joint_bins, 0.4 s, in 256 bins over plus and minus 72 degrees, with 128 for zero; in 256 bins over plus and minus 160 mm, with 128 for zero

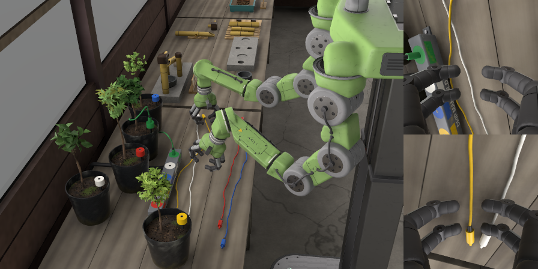R joints 24 14 34 52 44 -125 -3, 535 -403 828, 0 0 -100, 92 39 0, 27, tips 19 -21 130, 18 22 131, -18 21 131, -18 -21 131. L joints -32 -13 40 86 33 -105 47, 493 -55 879, 39 -24 -89, -86 25 -44, 26, tips 18 21 131, 18 -21 130, -18 -22 131, -18 21 131. Torso joints 723. Base. Camera 237 1350 1969, 15 -81 -56, -99 -15 -4

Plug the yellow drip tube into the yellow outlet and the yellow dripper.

129 132 123 125 125 134 123 54 128 128 128 128 128 128 128 128 128 128 128 128 128 128 128 128 128 128 128 53 128 128 128 128 128 128 128 128 128 128 128 128 128 128 128 128
